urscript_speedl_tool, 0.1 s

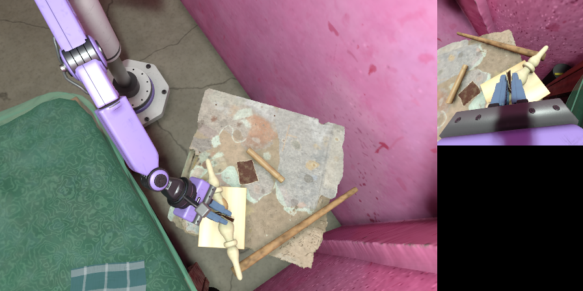R 19 856 49, 67 67 -32, -42 0 -91, 12. Camera 1639, 1 97 26, 100 -1 0

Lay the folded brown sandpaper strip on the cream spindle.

speedl(in_tool([-0.014, -0.001, 0.010, 0.00, 0.00, 0.00]), a=5)
rq_move(223)
